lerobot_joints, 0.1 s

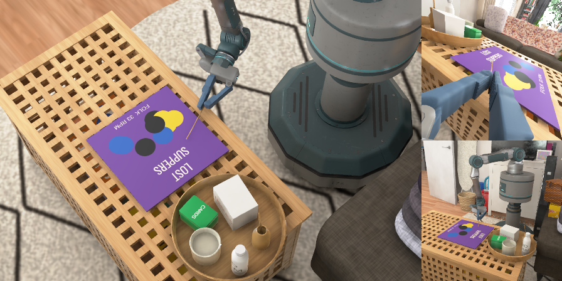R joints -3 93 100 115 81 -14, 473 243 520, 33 91 -25, 94 -34 2, 1. Torso joints 87. Camera 302 1297 2167, 7 -49 -87, -100 -9 -3
{"j1.pos": -2.7, "j2.pos": 92.8, "j3.pos": 99.9, "j4.pos": 115.3, "j5.pos": 80.7, "j6.pos": -13.5, "grip.pos": 2, "t1.pos": 86.6}

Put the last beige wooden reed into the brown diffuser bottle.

{"j1.pos": -3.8, "j2.pos": 81.9, "j3.pos": 108.0, "j4.pos": 112.9, "j5.pos": 72.9, "j6.pos": -13.9, "grip.pos": 0, "t1.pos": 86.8}
